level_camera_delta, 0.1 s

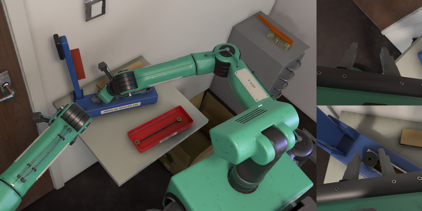R -102 1124 853, -52 80 29, 48 -1 88, 36. L -217 1039 577, -41 91 10, 24 0 97, 46. Base. Camera 1216, 10 80 59, 99 -12 0

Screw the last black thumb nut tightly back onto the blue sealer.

R501500500500501500500 L500500500
